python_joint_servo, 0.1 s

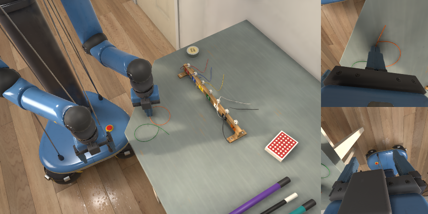R joints -36 31 68 0 -99 36, 515 99 806, 0 0 -100, 0 -100 0, 94. L joints 16 4 109 0 -111 -35, 443 321 816, 3 1 -100, 31 95 2, 0. Torso joints 643. Camera 1013 194 1676, -55 17 -82, 40 91 -8
right.servo_j([-0.627, 0.538, 1.194, 0.000, -1.732, 0.627])
right.gripper.move(0.094)
left.servo_j([0.284, 0.073, 1.901, 0.001, -1.940, -0.602])
left.gripper.move(0.000)
torso.move(0.643)

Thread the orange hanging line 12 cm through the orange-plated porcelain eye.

right.servo_j([-0.627, 0.538, 1.193, 0.000, -1.732, 0.627])
left.servo_j([0.332, 0.086, 1.960, -0.026, -1.949, -0.759])
